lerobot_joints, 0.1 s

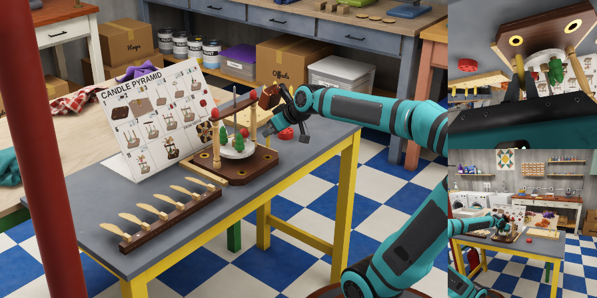R joints 13 -30 131 16 35 -23, 498 -65 117, 71 0 -70, 0 100 0, 13. Base. Camera -463 1129 904, 61 -63 -48, -73 -68 -3
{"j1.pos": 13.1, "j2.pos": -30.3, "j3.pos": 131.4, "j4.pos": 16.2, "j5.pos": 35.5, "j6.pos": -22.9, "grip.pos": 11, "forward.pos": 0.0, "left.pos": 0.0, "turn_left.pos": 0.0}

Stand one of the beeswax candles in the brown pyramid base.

{"j1.pos": 13.1, "j2.pos": -30.2, "j3.pos": 132.8, "j4.pos": 16.8, "j5.pos": 34.1, "j6.pos": -23.7, "grip.pos": 0, "forward.pos": -0.2, "left.pos": -0.1, "turn_left.pos": 0.0}
